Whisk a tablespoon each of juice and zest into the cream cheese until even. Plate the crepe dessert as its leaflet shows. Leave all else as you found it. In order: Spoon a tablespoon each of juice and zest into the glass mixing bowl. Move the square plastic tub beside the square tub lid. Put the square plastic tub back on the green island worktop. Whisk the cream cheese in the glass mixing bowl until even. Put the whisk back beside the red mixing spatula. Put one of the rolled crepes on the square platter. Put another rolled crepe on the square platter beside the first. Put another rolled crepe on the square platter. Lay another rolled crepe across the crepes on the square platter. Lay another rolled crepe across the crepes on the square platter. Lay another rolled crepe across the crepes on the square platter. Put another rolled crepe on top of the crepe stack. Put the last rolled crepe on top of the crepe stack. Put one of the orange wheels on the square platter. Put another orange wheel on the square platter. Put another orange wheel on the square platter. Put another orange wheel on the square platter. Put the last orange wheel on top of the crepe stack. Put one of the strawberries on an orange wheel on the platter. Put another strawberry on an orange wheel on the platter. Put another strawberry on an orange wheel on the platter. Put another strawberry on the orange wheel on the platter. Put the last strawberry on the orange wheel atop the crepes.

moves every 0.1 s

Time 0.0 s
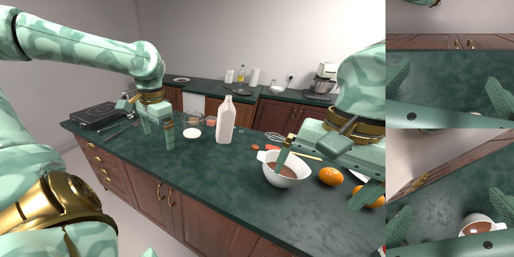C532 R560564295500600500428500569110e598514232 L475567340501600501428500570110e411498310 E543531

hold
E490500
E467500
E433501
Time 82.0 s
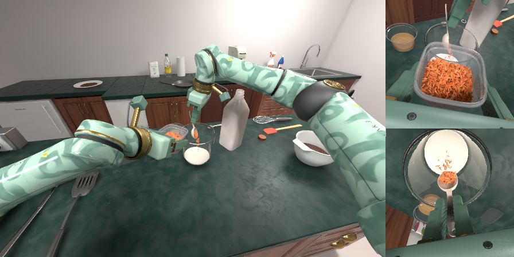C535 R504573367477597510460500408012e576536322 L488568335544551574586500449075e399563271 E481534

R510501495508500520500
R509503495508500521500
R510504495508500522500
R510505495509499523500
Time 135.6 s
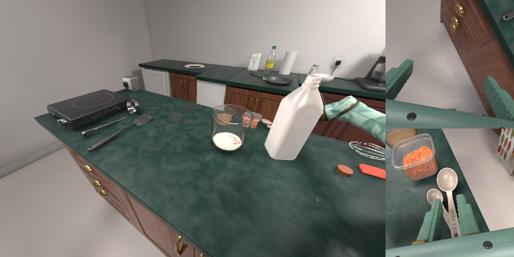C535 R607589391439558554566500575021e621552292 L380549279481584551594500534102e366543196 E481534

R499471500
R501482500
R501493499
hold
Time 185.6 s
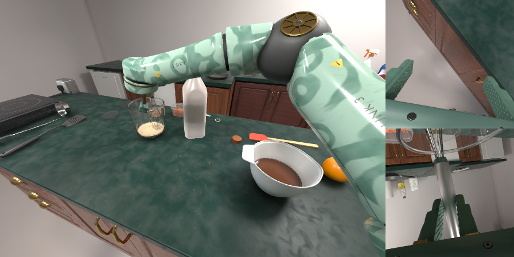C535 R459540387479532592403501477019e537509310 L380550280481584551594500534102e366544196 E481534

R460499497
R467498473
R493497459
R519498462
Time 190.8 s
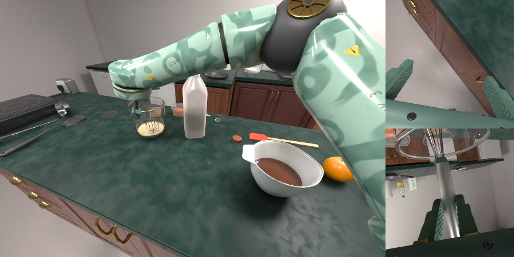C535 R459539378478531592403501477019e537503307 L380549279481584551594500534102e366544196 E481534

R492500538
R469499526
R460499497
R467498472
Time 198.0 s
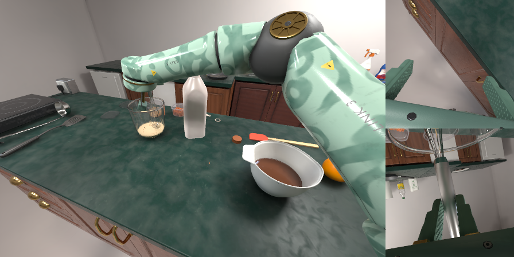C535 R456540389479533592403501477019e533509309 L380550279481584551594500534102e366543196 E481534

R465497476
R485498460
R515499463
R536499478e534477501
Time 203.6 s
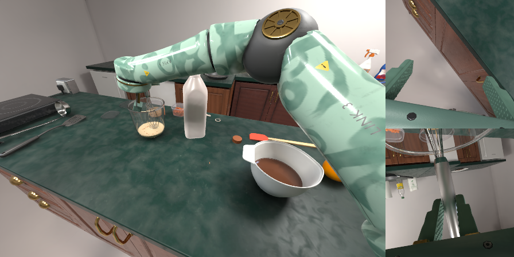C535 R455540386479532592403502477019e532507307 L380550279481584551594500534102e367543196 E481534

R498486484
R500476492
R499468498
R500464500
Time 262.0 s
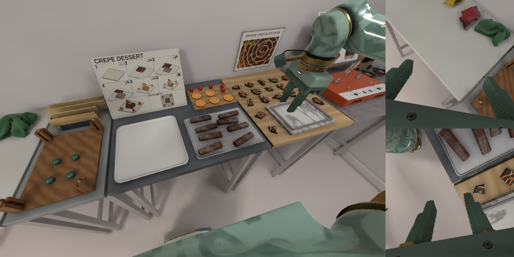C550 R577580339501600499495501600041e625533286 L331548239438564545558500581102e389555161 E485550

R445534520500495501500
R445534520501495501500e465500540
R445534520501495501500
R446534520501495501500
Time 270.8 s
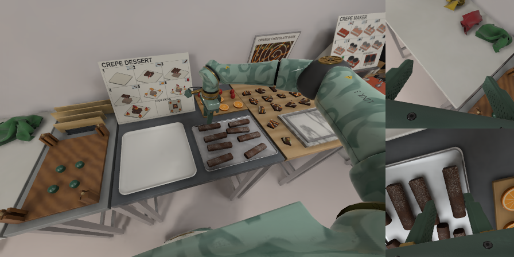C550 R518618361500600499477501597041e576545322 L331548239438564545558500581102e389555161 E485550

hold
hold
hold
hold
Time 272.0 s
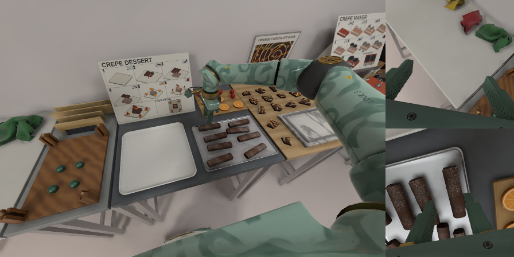C550 R518618361500600499477501597041e576545322 L331548239438564545558500581102e389555161 E485550

hold
hold
hold
hold
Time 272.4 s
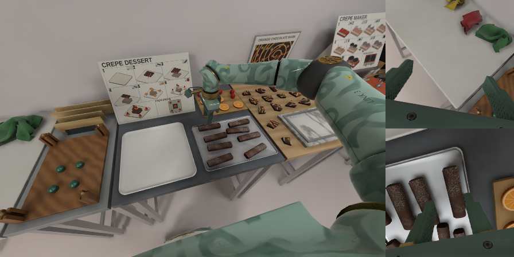C550 R518618361500600499477501597041e576545322 L331548239438564545558500581102e389555161 E485550

hold
hold
hold
hold
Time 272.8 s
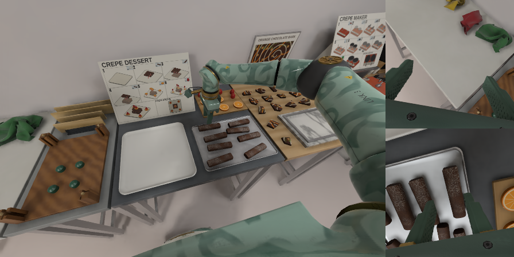C550 R518618361500600499477501597041e576545322 L331548239438564545558500581102e389555161 E485550

hold
hold
R504508502
R508518505500501500500
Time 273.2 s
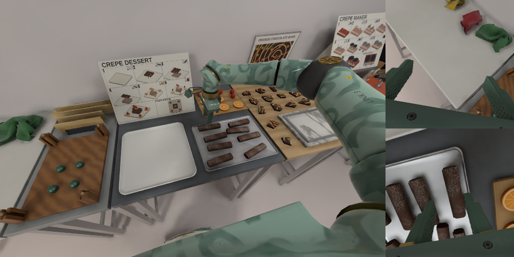C550 R518618362500600499477501597041e576546322 L331548239438564545558500581102e389556161 E485550

R510527506
R509529506501501500500
R506528503
R503523501
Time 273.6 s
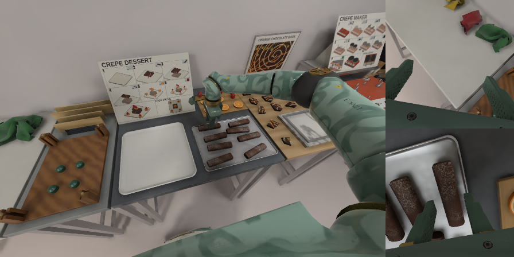C550 R522629364500600500478500598041e576552321 L331548239438564545558500581102e389555160 E485550

R501518500
R501514500
hold
hold
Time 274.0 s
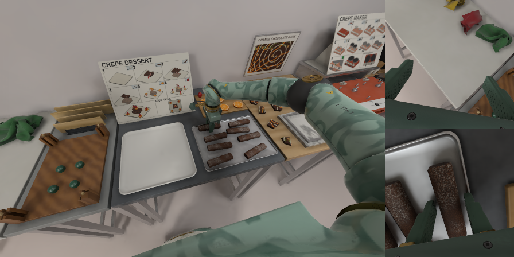C550 R522637364500600500478500598041e575556321 L331548239438564545558500581102e389555161 E485550

R500500500
R500500500500500500497
R500500500500500500496
hold
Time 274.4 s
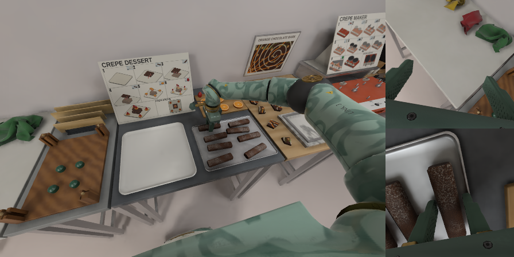C550 R522637364500600500478500598037e575556321 L331548239438564545558500581102e389556161 E485550

R500500499500500500497
hold
R500500499500500500497
hold
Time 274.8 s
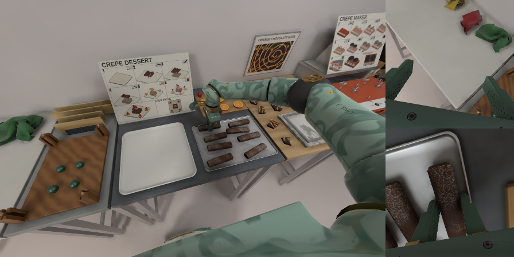C550 R522637364500600500478500598031e575556321 L331548239438564545558500581102e389556161 E485550

R500500500500500500497
hold
hold
R500498500500500500497
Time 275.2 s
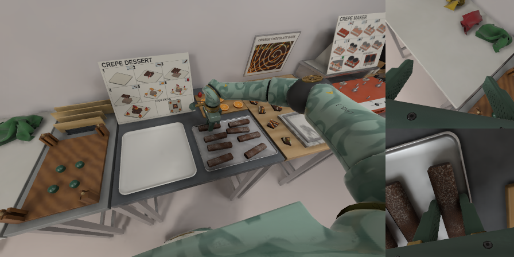C550 R522637364500600500478500598029e575556321 L331548239438564545558500581102e389556161 E485550

R500490500
R500481500500500500496
R500476500500500500509
R500477500
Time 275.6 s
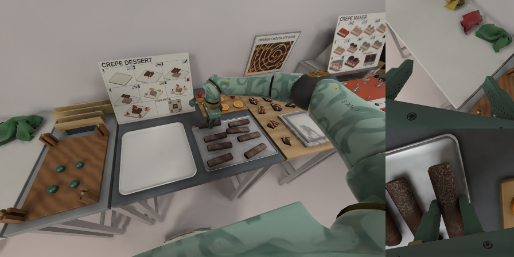C550 R522631364500600500478500598027e576552321 L331548239438564545558500581102e389555161 E485550

R501485499
hold
hold
hold
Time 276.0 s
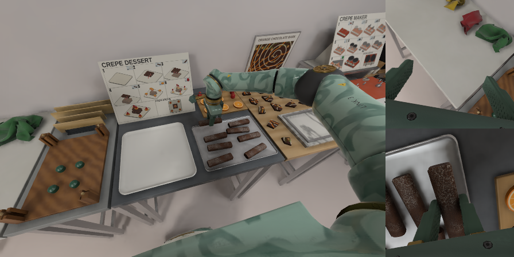C550 R523627364500600500478500598028e577550321 L331548239438564545558500581102e389555161 E485550

hold
R500499500
hold
hold
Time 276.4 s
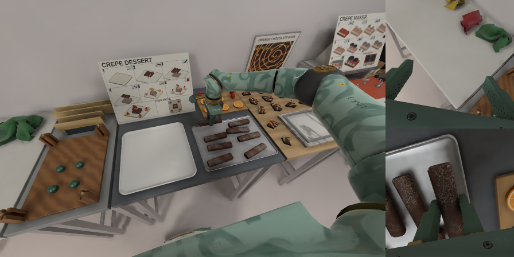C550 R522627364500600500478500598028e577550321 L331548239438564545558500581102e389555161 E485550

hold
hold
hold
hold
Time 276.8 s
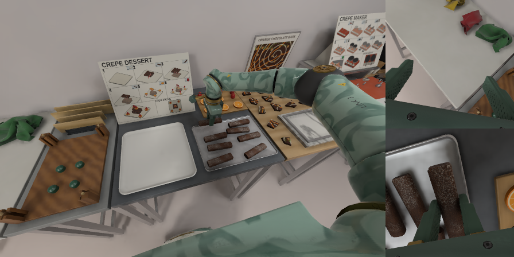C550 R522627364500600500478500598028e577550321 L331548239438564545558500581102e389555161 E485550

hold
hold
hold
hold
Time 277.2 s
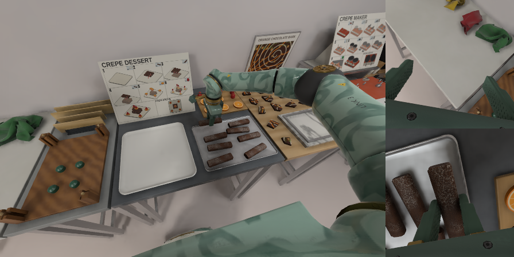C550 R522627364500600500478500598028e577550321 L331548239438564545558500581102e389555161 E485550

hold
R489500493
R476499486
R461499477
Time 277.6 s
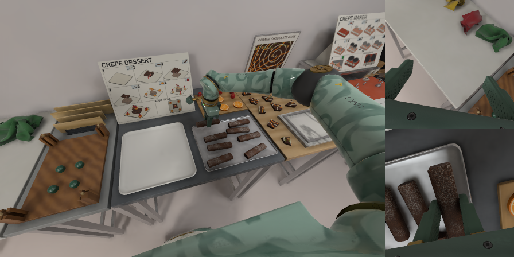C550 R518627361500600500478500598028e575550322 L331548239438564545558500581102e388555160 E485550

R451498471
R445499468500499500500
R443498467
R445499467500499501500
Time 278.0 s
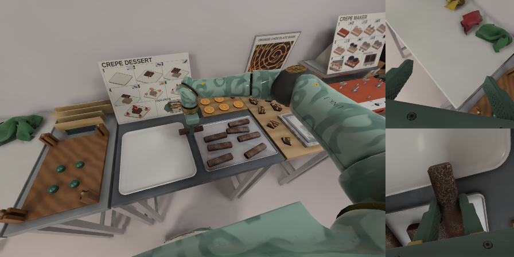C550 R499626351501600500478500597028e561551323 L331548239438564545558500581102e389555161 E485550

R445499467500499501500
R445499467
R445499468500499500500
R450502471
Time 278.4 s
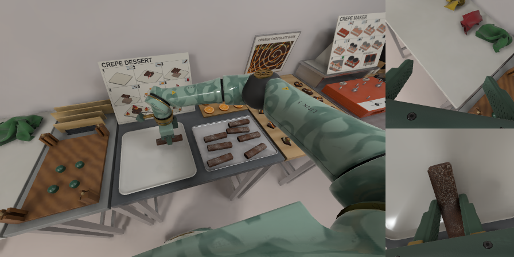C550 R473626336500600500476500597028e541552321 L331548239438564544558500581102e389555161 E485550

R459507476500499501500
R474516484500499501500
R489522493
R497521498
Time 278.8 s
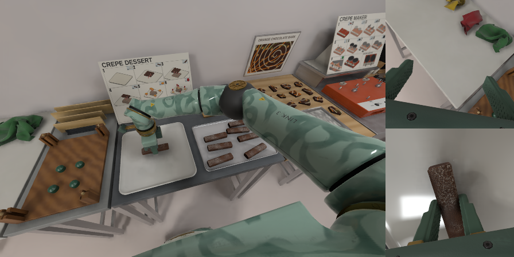C550 R461632329500600500475500597028e529557316 L331548239438564545558500581102e389555161 E485550

R500515500
R501507500
R501502500500500500510
R500500500500500500504
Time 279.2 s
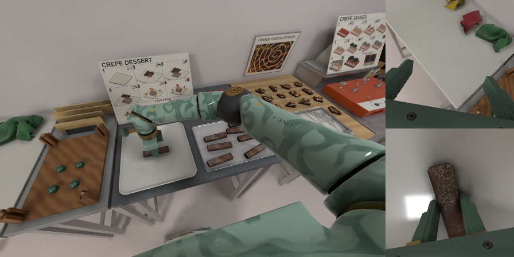C550 R460636329500600500475500597038e529559315 L331548239438564545558500581102e389556161 E485550

R500500500
hold
hold
hold
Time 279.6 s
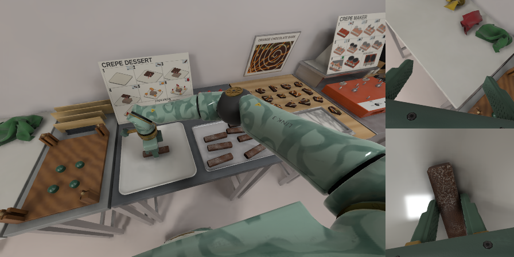C550 R460636329500600500475500597032e528560315 L331548239438564545558500581102e389555161 E485550

hold
hold
hold
hold
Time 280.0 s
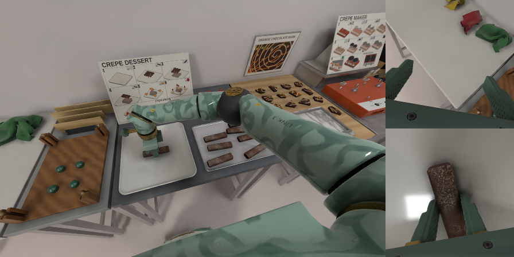C550 R460636329500600500475500597032e528560315 L331548239438564545558500581102e389555161 E485550

hold
R500488500
R504477500
R520476502500501500500e525487513
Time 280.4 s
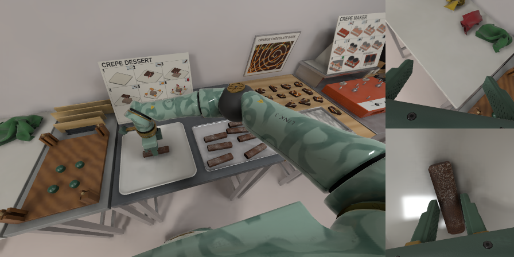C550 R461632329500600500475500597032e530557316 L331548239438564545558500581102e389555161 E485550

R539481503500502500503e543489517
R554486505500502500500e555490517
R559488505500502500504
R560491504500502500500
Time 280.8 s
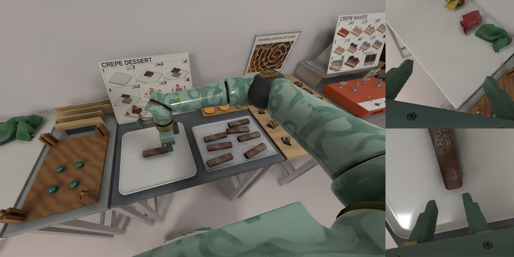C550 R480625330499600501478499597037e550552322 L331548239438564545558500581102e388556160 E485550

R560490504500502499500
R560491504499502499500
R560491504499502499504
R560492504499503499500
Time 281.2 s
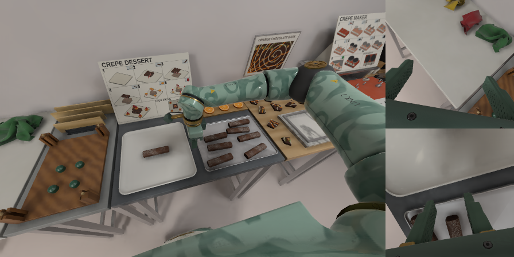C550 R501622332499600501480499598041e574548322 L331548239438564545558500581102e389556161 E485550

R557492504
R546493503499502500500
R533495502
R518497501
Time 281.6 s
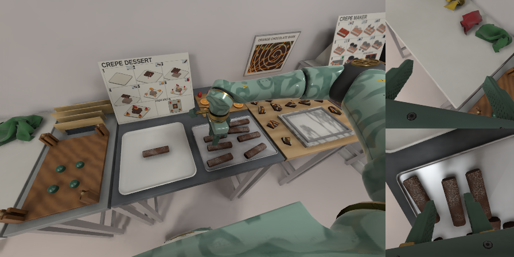C550 R522619333499600501483499599041e592544316 L331548239438564545558500581102e388556161 E485550

hold
R501500500500500499500
hold
hold
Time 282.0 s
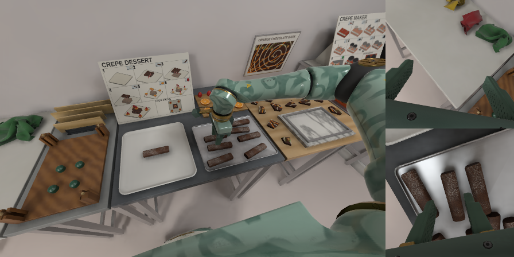C550 R525618333500600500483500599041e593544316 L331548239438564545558500581102e389555161 E485550

hold
hold
hold
hold
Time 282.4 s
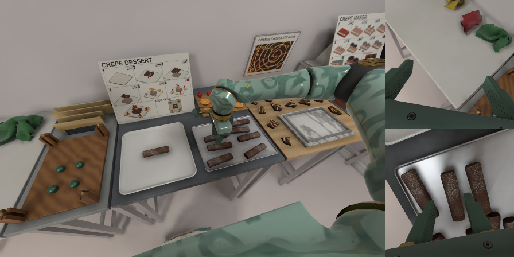C550 R525618333500600500483500599041e593544316 L331548239438564545558500581102e389555161 E485550

hold
hold
hold
hold
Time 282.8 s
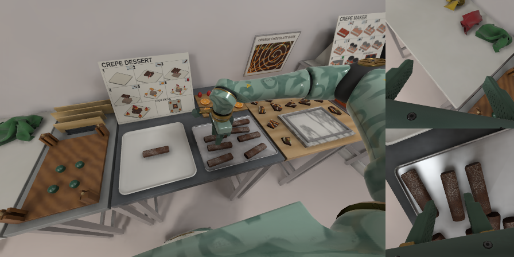C550 R525618333500600500483500599041e593544316 L331548239438564545558500581102e389555161 E485550

hold
hold
hold
hold
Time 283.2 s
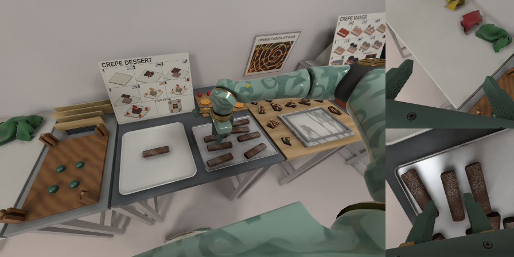C550 R525618333500600500483500599041e593544316 L331548239438564545558500581102e389555161 E485550

hold
hold
hold
hold
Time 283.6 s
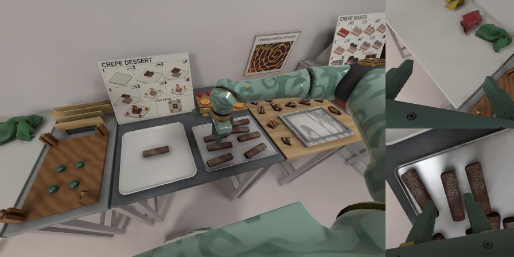C550 R525618333500600500483500599041e593544316 L331548239438564545558500581102e389555161 E485550

hold
hold
hold
hold
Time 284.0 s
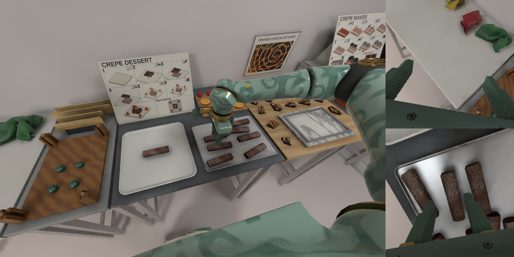C550 R525618333500600500483500599041e593544316 L331548239438564545558500581102e389555161 E485550

hold
hold
hold
hold
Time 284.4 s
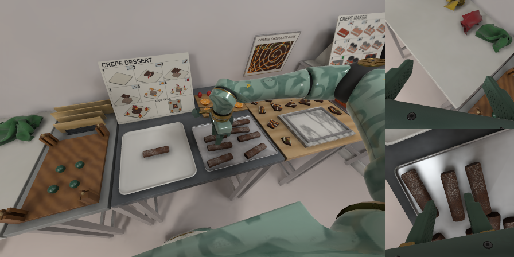C550 R525618333500600500483500599041e593544316 L331548239438564545558500581102e389555161 E485550

hold
hold
hold
hold
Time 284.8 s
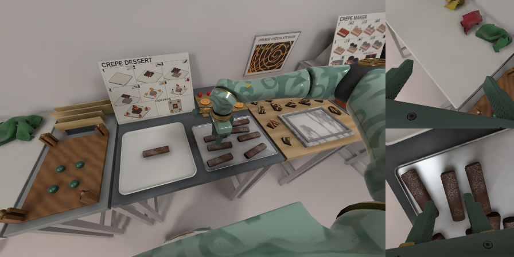C550 R525618333500600500483500599041e593544316 L331548239438564545558500581102e389555161 E485550

hold
hold
hold
R506508501
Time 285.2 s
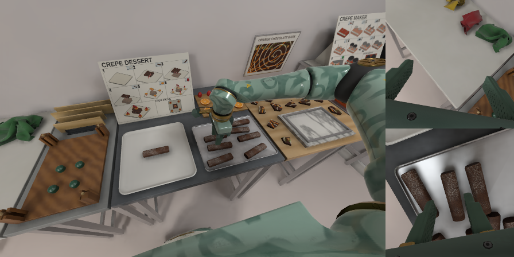C550 R525618333500600500483500599041e593544316 L331548239438564545558500581102e389555161 E485550

R512517503
R516525504
R517528504500500499500
R511528502
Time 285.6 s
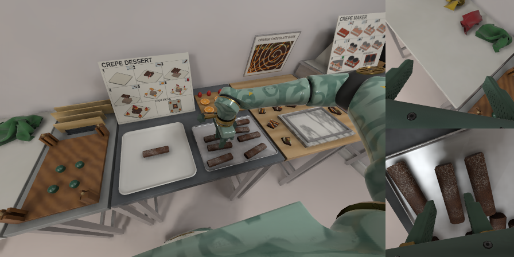C550 R530626335500600500483500599041e596548314 L331548239438564545558500581102e389555161 E485550

R505525501
R501519500
R500514500
R500507499
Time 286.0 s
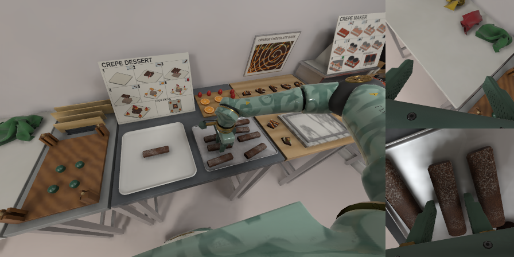C550 R532636335501600500483500599041e595553314 L331548239438564545558500581102e389555161 E485550

hold
hold
R500500500500500500497
R500500500500500500496
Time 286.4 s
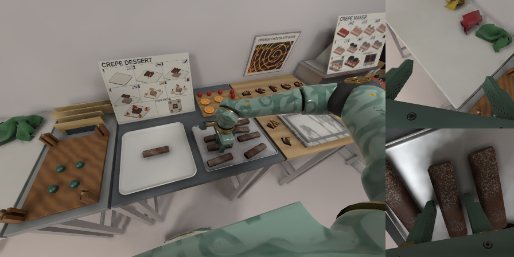C550 R532637335501600500483500599041e595553314 L331548239438564545558500581102e389555161 E485550

hold
R501499499500500500497
hold
R500500500500500500497
